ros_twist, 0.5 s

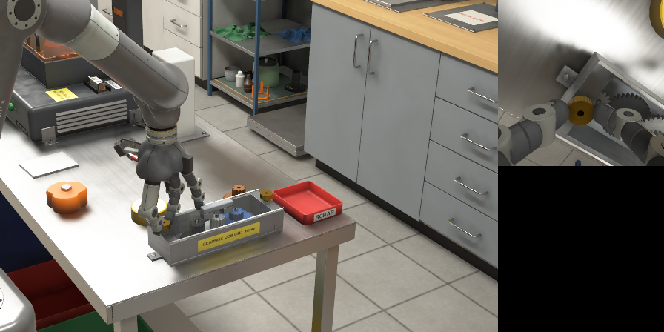R 509 102 84, 0 0 -100, 88 47 0, 21, tips 0 -23 176, 30 96 176, 0 21 178, -30 95 176. Camera -233 -1142 919, 55 71 -44, 80 -60 2

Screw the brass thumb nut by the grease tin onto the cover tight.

twist: {linear: {x: 0.000, y: 0.000, z: 0.000}, angular: {x: 0.00, y: 0.00, z: 0.09}}
gripper: {position: 0.026}
thumb: {thumb_x: 0.000, thumb_y: -0.024, thumb_z: 0.006}
index: {index_x: 0.000, index_y: 0.000, index_z: 0.000}
middle: {middle_x: 0.000, middle_y: 0.032, middle_z: 0.011}
ring: {ring_x: 0.000, ring_y: 0.006, ring_z: -0.001}
